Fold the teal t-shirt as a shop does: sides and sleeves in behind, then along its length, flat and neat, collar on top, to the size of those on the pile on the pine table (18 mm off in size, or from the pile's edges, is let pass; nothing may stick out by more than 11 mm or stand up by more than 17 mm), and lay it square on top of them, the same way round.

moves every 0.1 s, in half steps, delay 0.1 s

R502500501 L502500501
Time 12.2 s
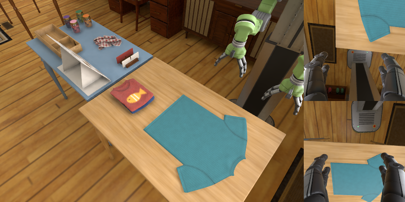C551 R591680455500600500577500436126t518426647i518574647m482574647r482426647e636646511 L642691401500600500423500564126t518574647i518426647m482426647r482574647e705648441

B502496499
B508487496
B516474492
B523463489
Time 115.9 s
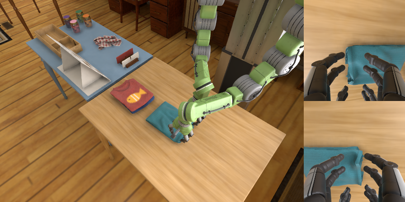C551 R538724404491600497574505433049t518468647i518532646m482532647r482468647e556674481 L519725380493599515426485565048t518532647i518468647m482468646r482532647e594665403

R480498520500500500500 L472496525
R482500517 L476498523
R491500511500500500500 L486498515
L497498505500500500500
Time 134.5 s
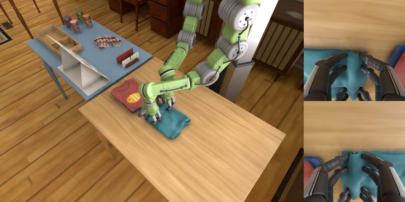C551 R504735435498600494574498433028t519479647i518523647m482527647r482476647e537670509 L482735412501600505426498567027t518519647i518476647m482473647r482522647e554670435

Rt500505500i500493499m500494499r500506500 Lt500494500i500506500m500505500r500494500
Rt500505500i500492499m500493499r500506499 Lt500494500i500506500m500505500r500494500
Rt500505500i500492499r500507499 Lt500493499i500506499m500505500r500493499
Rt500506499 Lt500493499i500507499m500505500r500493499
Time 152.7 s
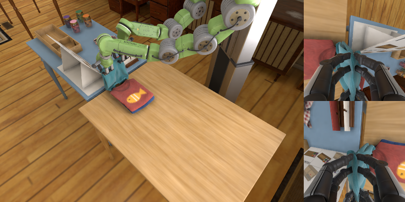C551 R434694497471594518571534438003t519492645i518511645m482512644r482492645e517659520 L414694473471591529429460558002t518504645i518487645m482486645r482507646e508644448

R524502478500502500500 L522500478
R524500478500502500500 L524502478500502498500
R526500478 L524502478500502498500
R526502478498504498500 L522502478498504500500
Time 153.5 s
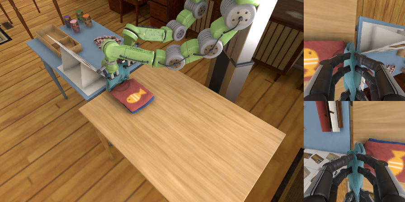C551 R444697487472594518569533435003t519492645i518511645m482512644r482492645e522660517 L423696464474592529431461561002t518504645i518487645m482486645r482507646e516651443

R524514480500502498500 L522514480500502500500
R524514482498502498500 L522514480498502498500
R522516482 L522516482498502498500
R522518482500502500500 L520516482
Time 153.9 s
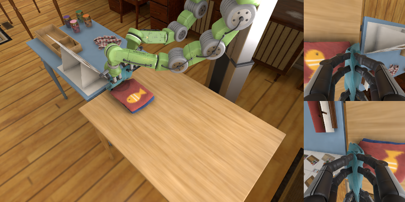C551 R449700483473595518568532434003t519492645i518511645m482512644r482492645e524661517 L427700459475592529432462563002t518504645i518487645m482486645r482507646e519654441

R522518482500502500500 L520518482500502500500
R520518482498502498500 L518518482
R520518482 L520518484498502498500
R520518484 L518518484
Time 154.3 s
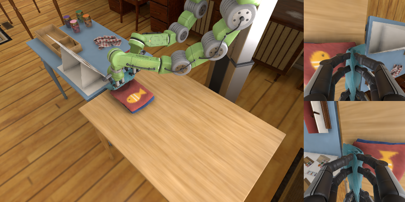C551 R453704478475595518567531433003t519492645i518511645m482512644r482492645e526663516 L431704456476593529432463564002t518504645i518487645m482486645r482507646e523657440

R520518484 L518518484
R520518484498502498500 L518518484
R520516484 L518516484498502500500
R520516486 L518518484498502498500
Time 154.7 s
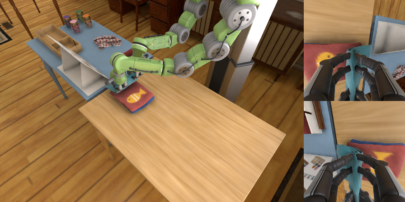C551 R457708475475595517567530432003t519492645i518511645m482512644r482492645e527664515 L434708452477593528433464564002t518504645i518487645m482486645r482507646e526659439

R518518486 L518516484
R518516486498500500500 L518516486
R518516486 L516516486
R518516488498500498500 L516514486498500500500
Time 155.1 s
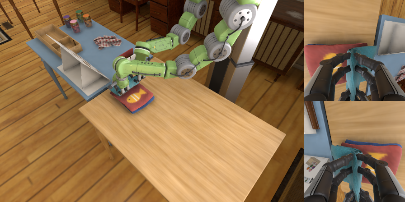C551 R460712471475595517567529432003t519492645i518511645m482512644r482492645e529665515 L438712449477593528433464565002t518504645i518487645m482486645r482507646e529661437

R516514488 L516514486
R516514488 L516514488
R516514488 L514514488500500498500
R514512490498500498500 L514512488
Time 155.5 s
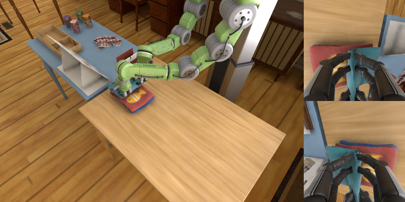C551 R463716468476596516567528432003t519493645i518511645m482512644r482492645e530666514 L441716446478594527432465565002t518504645i518487645m482486645r482507646e531663437

R512510490 L514510488
R512512492 L514510490498500500500
R514510492 L510508492
R512508492 L510508492
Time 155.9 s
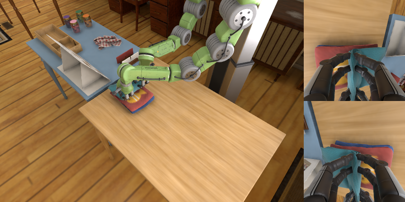C551 R465718466477596516567527431003t519493645i518511645m482512644r482492645e530667514 L443718444478594526432466565002t518504645i518487645m482486645r482507646e533664436

R510508492 L510508492
R510508494 L510508492
L506504496498500498500
hold
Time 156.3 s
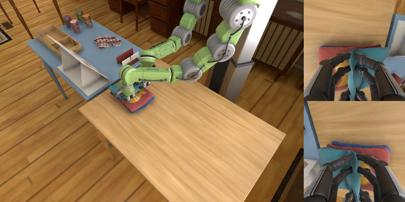C551 R467720465477596516567527431003t519492645i518511645m482512644r482492645e531667514 L445720442479594526432466565002t518504645i518487645m482486645r482507646e534665436

L500498500500500500500
L502500500
hold
hold
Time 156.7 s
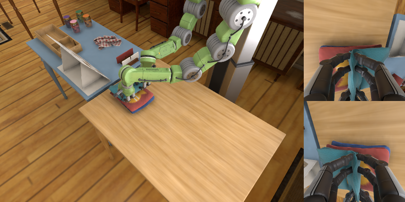C551 R467719465477596516567527431003t519492645i518511645m482512644r482492645e531667514 L445720442479594526432467565002t518504645i518487645m482486645r482507646e534665436

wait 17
R504500500 L504500498
R508502496498500498500 L506500496
R510502494 L508500494
R510502494 L510502494
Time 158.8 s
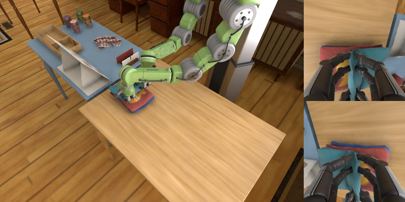C551 R467720464478596515568526431003t519492645i518511645m482512644r482492645e531667514 L445720441479594526432467565002t518504645i518487645m482486645r482507646e535665436

R512502494 L510502492
R512502494 L510502492498500500500
R512502492 L512502492
R512504492 L512502490
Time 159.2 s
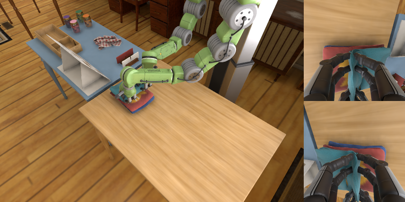C551 R469720463478596515568526431003t519492645i518511645m482512644r482492645e532667513 L447720440479594526432467565002t518504645i518486645m482486645r482507646e536666435

R512502494 L510502490
R510502494 L510502492500500498500
R510502494 L510502494
R508502496 L508502496
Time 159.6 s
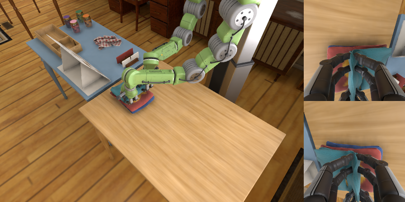C551 R471721461478596515568526431003t519492645i518511645m482512644r482492645e532667513 L449721438479594526432467565002t518504645i518486645m482486645r482507646e538666435

hold
R504500500 L502500498
hold
L502500500
hold
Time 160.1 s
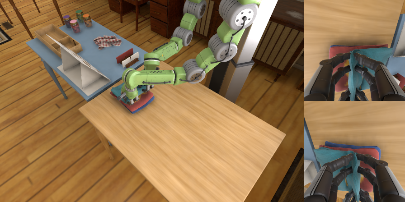C551 R472721460478596515568526431003t519492645i518511645m482512644r482492645e532667512 L450721437480594526432467565002t518504645i518486645m482486645r482507646e538666435

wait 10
R502502502498500498500i500466479 L502500500498500500500
Rt500516490i500475486m500476487r500524486 L502500500498500498500t500485490i500526486m500526486r500474483
R504502500498500496500t500497498i500496497m500496497r500502497 L502500500498500498500t500505499i500506497m500506497r500498496
R504502500498500496500t500482501i500514502m500513502r500483502 L502500500496500498500t500521501i500488501m500489501r500518500
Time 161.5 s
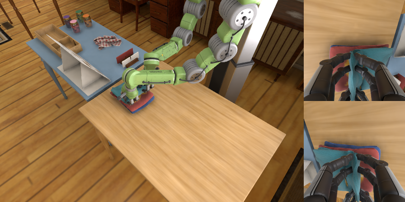C551 R472721460478597514568525431004t519492645i518511645m482512645r482491645e532667513 L450721437480595525432468566003t518506645i518487645m482486645r482508646e538666435

R502500500496500496500t500481502i500518502m500516502r500481502 L502502500496500496500t500522502i500484502m500485502r500521501
Rt500482501i500519502m500517502r500481502 L502500500t501520501i500483502m500485501r500520501
R502498500496500498500t500493501i500508501m500509501r500486501 L502498500498500498500t500507501i500492501m500492501r500514501
R502500500496500496500t500499500i500502500m500502500r500490500 L504498500496500498500t500501500i500498500m500498500r500509500
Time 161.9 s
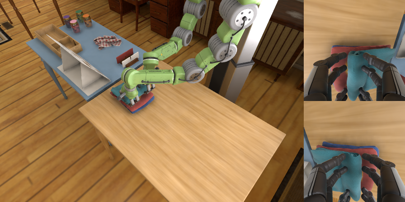C551 R472721460481597512569522431042t519470646i518528647m482529647r482472646e532667513 L450721437482596523431471566042t518530646i518472646m482472646r482529646e537666435

Ri500497500m500497500r500499500 L504498502496500496500i500503500m500503500r500501500
R504498500498500498500t500509498i500486497m500485497r500516497 Lt500491497i500515496m500515496r500484496
R504498500498500498500t500516495i500477492m500476492r500528492 L502498500498500498500t500483495i500525492m500525492r500472492
R502498500498498498500t500517495i500477492m500477492r500527492 L502498498496500498500t500483495i500524492m500524492r500473492
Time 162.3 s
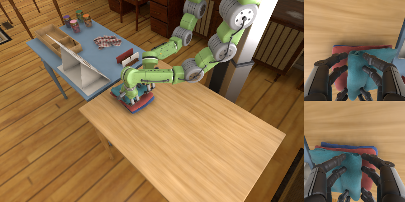C551 R473721459483598510569519430029t519476646i518521645m482521645r482476645e532667513 L450721437484596521430474567028t518524645i518480644m482479645r482524644e537665435

R502498500498500498500t500509498i500489497m500489497r500514497 Lt500491498i500510497m500511497r500487497
R504498500498500498500t500501501i500500502m500497501r500505501 L502496500t500498501i500500502m500503501r500495501
Rt500499502i500503503m500499501r500502501 Lt500500502i500497503m500501502r500498502
Rt500498502i500504503m500499501r500501501 Lt500501502i500497503m500500501r500499501
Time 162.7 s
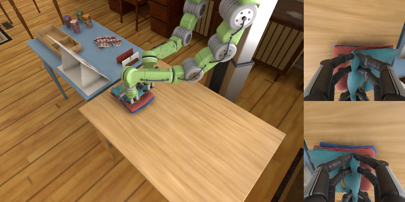C551 R473721459484598509570518430007t519486644i518509642m482513644r482487644e531667513 L450721436485597520430475567007t518515644i518491642m482488644r482514644e536665435

Rm500499501r500501501 Li500498502m500500501r500499501
Rt500499501i500503502m500500501r500500501 Li500498502r500500501
R500500502t500499501 Li500498501m500500501
Ri500502501 L502500502
R500500504 L502500504t500501501r500501500
R498500504m500500501r500499500 L500502506i500499500m500501500
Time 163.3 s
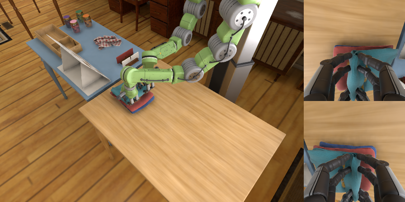C551 R473721459484598509570518430014t519483646i518513645m482515646r482486646e531667513 L451721436485597520430475567013t518516645i518487646m482485646r482515646e536665435

Ri500501500 Lm500500499
Ri500501501r500499501 L502500502500500498500m500500499
L502498502m500500501
hold
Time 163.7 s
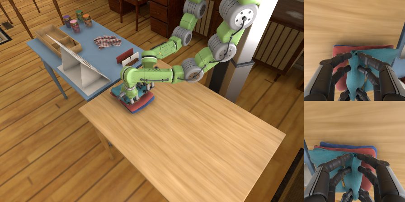C551 R472721459484598509570517430016t519483646i518515646m482516647r482485646e531667513 L451721437485597520430476567015t518517646i518486646m482485646r482516646e536665436

Rt500498501i500502501m500501500r500499501 Lt500502501i500498501m500499501r500502501
R502500502498500500500t500486503i500515503m500514502r500486503 L502498502498500500500t500514503i500485503m500486502r500514503
R502500500498500498500t500468502i500534502m500533501r500466502 L502498500t500532502i500465503m500467502r500533503
R504498500498500498500t500462499i500541499m500540499r500458499 L502498500498500498500t500539499i500458500m500460499r500540500
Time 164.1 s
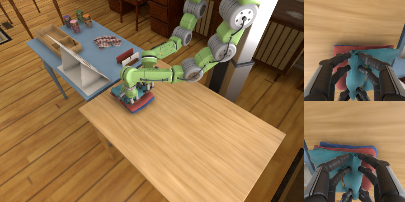C551 R473721459484598508570517430025t519479647i518519648m482519648r482482647e531667514 L450721437486597519430476567023t518521648i518482647m482481648r482520647e536665436

R504496500496500498500t500472497m500531497r500464496 L504498500498500496500m500470497r500535496
R504498500496500498500t500487498i500516497r500474495 L504496500496502496500i500484497m500484497r500519496
R502496500496500496500m500506499r500490498 Lr500506498
R502496500t500499500r500501500 L502496500496500498500
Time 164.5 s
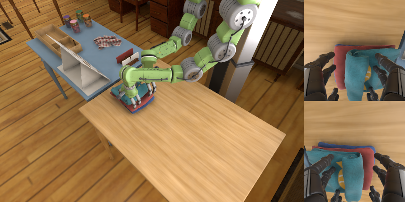C551 R473721459486599506570514430103t519440647i518559647m482559647r482435645e531667514 L451721436488598517430479568103t518560647i518441647m482441647r482562646e535664436

R504496498496500498500r500505501 L504496500496500496500r500499501
R504496498496500496500r500504501 L504496500496500496500
R504496500496500496500 L504496498496500496500
R502496500496500498500 L504496498
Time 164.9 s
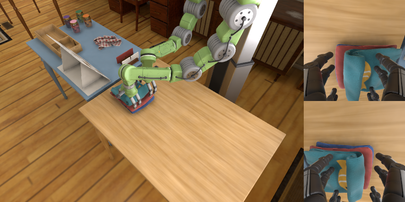C551 R474720458488599504570511430105t519440647i518560647m482560647r482438646e531667514 L451720436490598515430482569104t518560647i518440647m482440647r482561647e534664436

R504496500496500498500 L504496498498500496500
R504496500496500496500 L504496498496500496500
R504496498 L502494500496500496500
R504496498496500498500 L504496500
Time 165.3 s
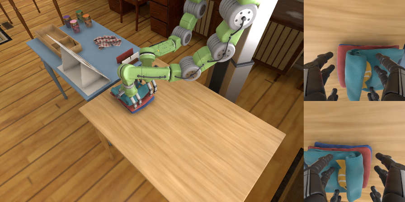C551 R474720458491600501571507430105t519440647i518560647m482560647r482439646e531667515 L452720435493599513429486569104t518560647i518440647m482440647r482561647e533663436

R504496498496498498500 L504496500498500498500
R504496500496498498500 L504496500498500496500
R502496500498500498500 L502496500498500496500
R502498500498500498500 L502496500498500498500
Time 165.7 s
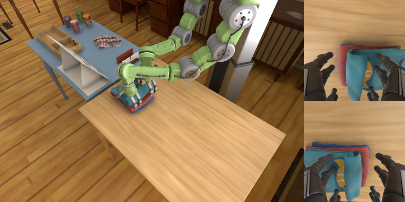C551 R475719457492600498571504430105t519440647i518560647m482560647r482439646e531667515 L452719435496599511429489569104t518560647i518440647m482440647r482561647e532662436

R502496500498500498500 L504496500498500498500
R502496500496500498500 L504496500498502498500
hold
L502498500
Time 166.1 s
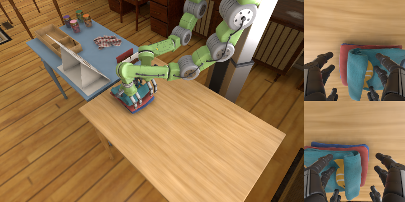C551 R475719457494600496571502430105t519440647i518560647m482560647r482439646e531667515 L453719435497599510429491570104t518560647i518440647m482440647r482561647e531662437

hold
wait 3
R504498502
hold
R504498500
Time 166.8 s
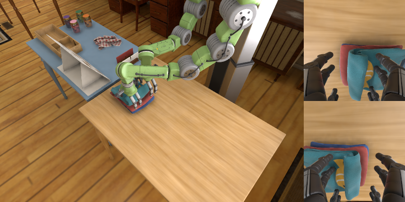C551 R475719457494600496571502430105t519440647i518560647m482560647r482439646e531667516 L453719434497599510429491570104t518560647i518440647m482440647r482561647e531662436

hold
hold
L502498500
R502498500 L504498498
R504498498 L506498498498500500500
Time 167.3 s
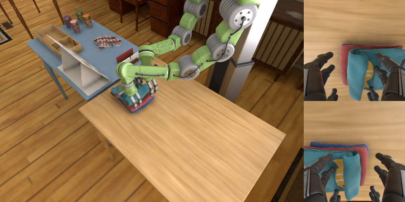C551 R475719457494600496571502430105t519440647i518560647m482560647r482439646e531667516 L453719434497599510429491570104t518560647i518440647m482440647r482561647e531662436

R506500498 L506500498
R506500498 L504500498
R506500498 L506500496
R508498496 L508498496500500498500
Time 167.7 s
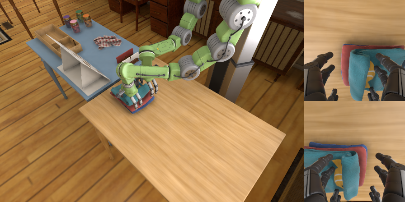C551 R476719456494600496571502430105t519440647i518560647m482560647r482439646e531667515 L454719433497600509429491570104t518560647i518440647m482440647r482561647e532662436

R508498494 L508498496
R508498494 L508500494
R510500494500500498500 L508500492
R510500494 L510500492498500500500
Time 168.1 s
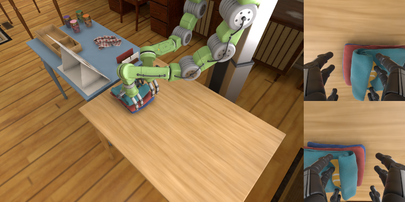C551 R478719455494600496571501430105t519440647i518560647m482560647r482439646e531667515 L455719432498600509429492570104t518560647i518440647m482440647r482561647e533662436

R510498492 L512500492
R512498492 L512500492
R514498490498500500500 L512498492
R514500490 L514500492
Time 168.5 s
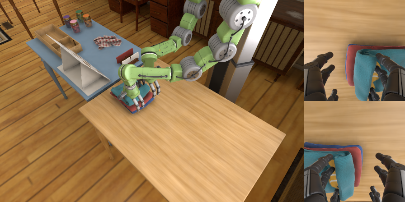C551 R480719452495600496571501430105t519440647i518560647m482560647r482439646e532667514 L457719430498600509429493570104t518560647i518440647m482440647r482561647e535663435

R514500490 L514500490
R514498490 L514498488498500500500
R514498488 L514498488
R514498488 L516500488
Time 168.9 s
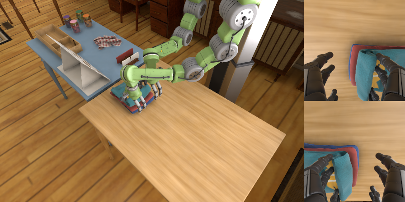C551 R482719450495600496571501430105t519440647i518560647m482560647r482439646e532667514 L460719428498600508429493570104t518560647i518440647m482440647r482561647e537664435

R516500488500500498500 L516498488
R516500488 L516498488498500498500
R516498488 L516498488
R516498488 L516498486
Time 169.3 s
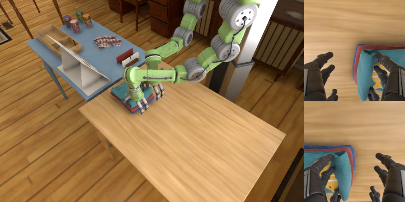C551 R485719447496600496571500430105t519440647i518560647m482560647r482439646e533667512 L463719425499600507429494570104t518560647i518440647m482440647r482561647e539664435

R516498488 L516498486
R516498488 L516500488
R514498488 L514498490
R514498490 L514498490
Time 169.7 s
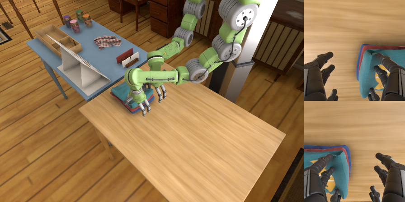C551 R488719444496600496571500430105t519440647i518560647m482560647r482439646e533667511 L466720422499600507429494570104t518560647i518440647m482440647r482561647e541665434

R514498490 L514498490
R512498492498500498500 L512498492
R510498492 L510498492
hold
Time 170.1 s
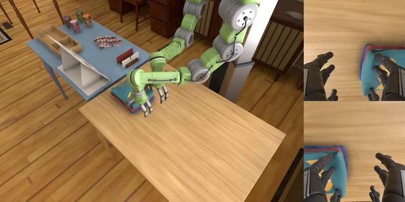C551 R491719442496600495571499430105t519440647i518560647m482560647r482439646e534667510 L468719419499600507429494570104t518560647i518440647m482440647r482561647e543665433

R504500500
L502498502
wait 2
R502498500 L504498500
R504498498 L506498498
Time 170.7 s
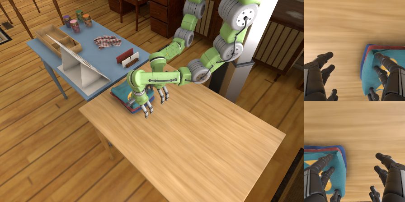C551 R491719441497600495571499430105t519440647i518560647m482560647r482439646e534667510 L469719419499600507429494570104t518560647i518440647m482440647r482561647e544665433

R506498496 L506496498
R506498496 L506496498
R506500496 L508500498
R504502496 L508504498
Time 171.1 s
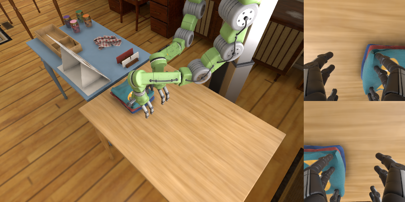C551 R492719440497600495571499430105t519440647i518560647m482560647r482439646e534667509 L470719418499600507429494570104t518560647i518440647m482440647r482561647e545665433

R504504498 L506506498
R504506500 L504508498
R504510500 L502510500
R504510500 L502510502
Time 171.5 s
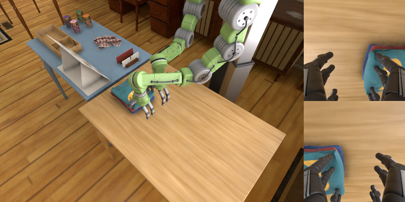C551 R492720440497600495571499430105t519440647i518560647m482560647r482439646e534667509 L471720417499600507429494570104t518560647i518440647m482440647r482561647e545666433

R504508502 L502510502
R502508502 L502508500498500500500
R502508502 L502508500
R502508502 L502506502
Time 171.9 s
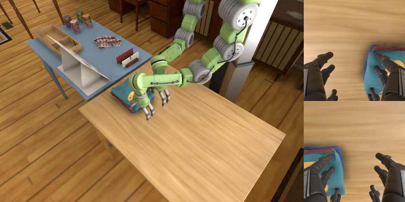C551 R493722439497600495571499430105t519440646i518560647m482560647r482439646e534667509 L471723417499600507429495570104t518560647i518440647m482440647r482561647e545666433

R502508502 L502506502
R500506502 L502506502
R500504502 L502506502
R500504502 L502504502
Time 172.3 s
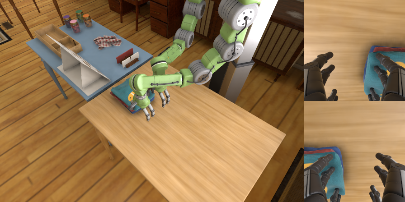C551 R493724439497600495571499430105t519440646i518560647m482560647r482439646e534667509 L471725417499600507429495570104t518560647i518440647m482440647r482561647e546667433

hold
L500500502
R502500502
Rr500501500 Lr500499500
Rr500501501 L502498502
R502494502 L502494502
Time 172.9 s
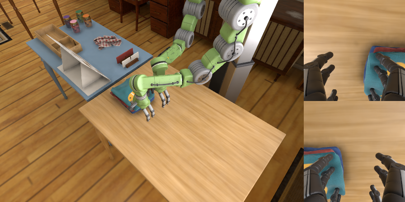C551 R493724439496600495571499430105t519440646i518560647m482560647r482439646e534667509 L471725417499600507429495570104t518560647i518440647m482440647r482561647e545667433

R502488502 L502488502
R502484502r500502500 L502482500
R502482502 L502480500
R504480500r500500499 L502478500
